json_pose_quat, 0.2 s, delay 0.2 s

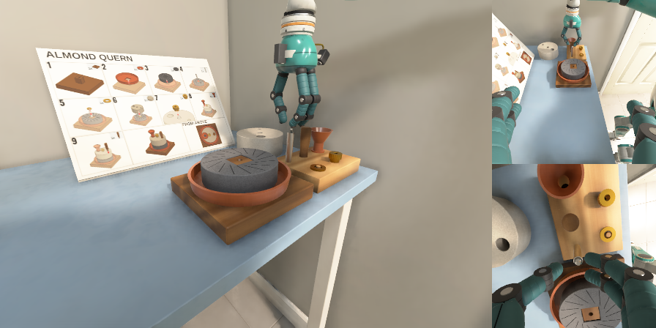R 517 -357 928, 0 0 -100, -100 -1 0, 26, tips 0 -22 145, 12 21 147, -12 21 146. L 454 142 1131, 7 -83 -56, -100 -8 0, 126, tips 0 75 145, 12 -74 147, -12 -74 147. Base. Head -31 22. Camera 182 -48 1003, 80 -48 -37, -51 -86 0
{"right": {"position": [0.517, -0.357, 0.928], "rotation": [0.001, -0.710, 0.704, -0.002], "gripper": 0.026, "thumb": [0.000, -0.022, 0.145], "index": [0.012, 0.021, 0.147], "middle": [-0.012, 0.021, 0.146]}, "left": {"position": [0.454, 0.142, 1.131], "rotation": [0.318, 0.649, -0.599, 0.346], "gripper": 0.126, "thumb": [0.000, 0.075, 0.145], "index": [0.012, -0.074, 0.147], "middle": [-0.012, -0.074, 0.147]}, "base": [0.000, 0.000, 0.000], "head": [-0.540, 0.382]}

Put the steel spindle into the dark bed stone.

{"right": {"position": [0.515, -0.357, 0.922], "rotation": [0.000, -0.710, 0.704, -0.003], "thumb": [0.000, -0.023, 0.145], "index": [0.012, 0.021, 0.146]}, "left": {"position": [0.454, 0.143, 1.131]}}
